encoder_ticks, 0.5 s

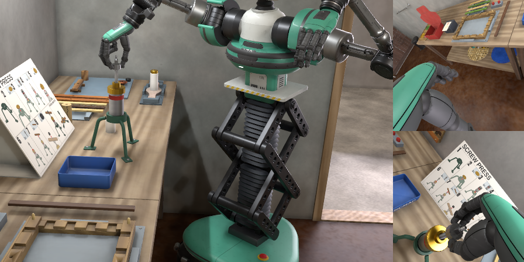R joints 123 38 -109 90 75 -79 79, 603 -187 1101, 0 2 -100, 89 -45 0, 23, tips 13 25 124, 24 63 126, 6 62 125, -10 41 56, -22 42 51. L joints 41 80 6 114 83 -98 22, 417 396 1199, 0 0 -100, -100 0 0, 96, tips 15 12 123, 21 -106 124, 4 -106 125, -13 -107 122, -28 -104 102. Torso joints 273. Base. Camera 1637 1010 1472, -73 -59 -35, -65 76 5
3442,2486,803,3074,2903,1154,2948,23,13,25,124,24,63,126,6,62,125,-10,41,56,-22,42,51,2509,2962,2121,3340,2991,937,2303,96,15,12,123,21,-106,124,4,-106,125,-13,-107,122,-28,-104,102,273,0,0,2048

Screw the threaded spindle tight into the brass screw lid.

3379,2205,779,2692,3022,795,3440,8,19,39,121,23,55,124,6,55,122,-10,43,56,-21,42,51,2507,2961,2121,3337,2990,938,2301,96,15,12,123,21,-106,124,4,-106,125,-13,-107,122,-28,-104,102,273,0,0,2048
